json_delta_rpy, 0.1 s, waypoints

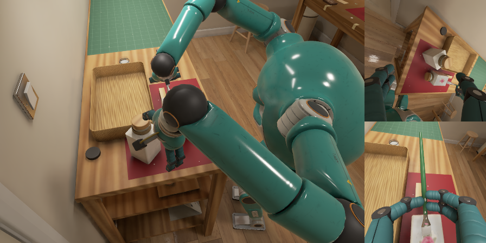R 518 -68 957, 12 -68 -72, -92 -35 18, 2, tips 0 -11 130, 12 8 131, -12 8 131. L 458 333 1070, 30 -36 -88, 58 -67 47, 125, tips 0 72 146, 12 -70 147, -12 -70 146. Base. Camera 359 691 1542, 8 -67 -74, -99 -12 0

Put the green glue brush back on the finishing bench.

{"right": {"position": {"x": 2.5, "y": 12.4, "z": -18.0}, "rotation": {"roll": 0.1, "pitch": 0.0, "yaw": 0.0}, "grip": 0.00, "thumb": {"thumb_x": 0.0, "thumb_y": 16.0, "thumb_z": -13.0}, "index": {"index_x": 0.0, "index_y": -12.8, "index_z": -8.1}, "middle": {"middle_x": 0.0, "middle_y": -10.9, "middle_z": -6.3}}, "left": {"position": {"x": -0.5, "y": 0.0, "z": -0.1}, "rotation": {"roll": 0.0, "pitch": 0.6, "yaw": 0.4}, "thumb": {"thumb_x": 0.0, "thumb_y": 0.0, "thumb_z": -0.3}, "index": {"index_x": 0.0, "index_y": 0.1, "index_z": -0.1}, "middle": {"middle_x": 0.0, "middle_y": -0.4, "middle_z": -0.1}}, "base": {"forward": -0.1, "left": 0.3, "turn_left": 0.0}}
